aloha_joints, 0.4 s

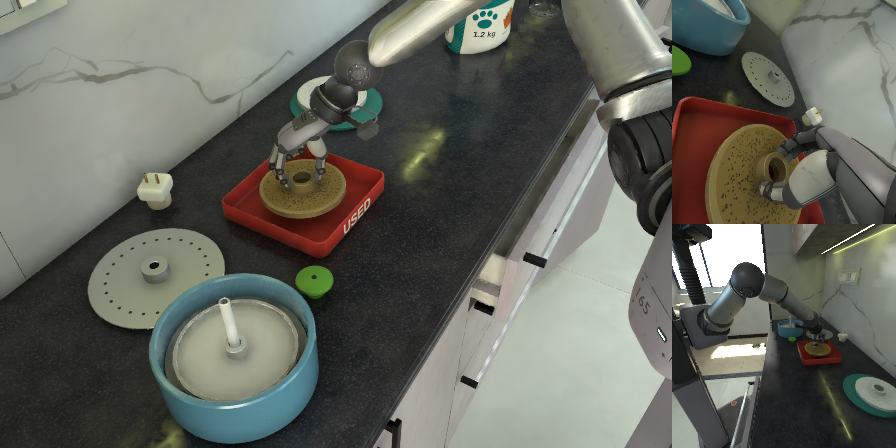R joints 163 50 -16 102 -40 -17 -15, 486 -386 885, 0 0 -100, 100 7 0, 34, tips 13 15 104, 20 62 106, 4 62 106, -9 36 47. Torso joints 690. Base. Camera 467 378 1492, -3 -73 -68, -100 7 -3
[2.851, 0.867, -0.282, 1.783, -0.696, -0.294, -0.254, 0.43, 0.013, 0.015, 0.104, 0.020, 0.062, 0.106, 0.004, 0.062, 0.106, -0.009, 0.036, 0.047, 0.690, 0.000, 0.000, 0.000]

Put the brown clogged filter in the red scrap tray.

[2.778, 0.887, -0.272, 1.779, -0.706, -0.229, -0.260, 0.24, 0.015, 0.046, 0.095, 0.018, 0.045, 0.102, 0.004, 0.046, 0.100, -0.009, 0.036, 0.047, 0.691, 0.000, 0.000, 0.000]
